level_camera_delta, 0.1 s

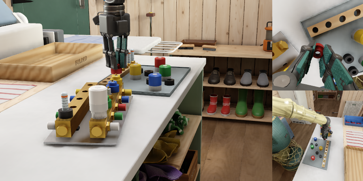R -67 256 1182, 0 100 0, 83 0 55, 20. Camera 350, -1 28 96, 100 2 0

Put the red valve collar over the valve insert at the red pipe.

R499476466500469499480
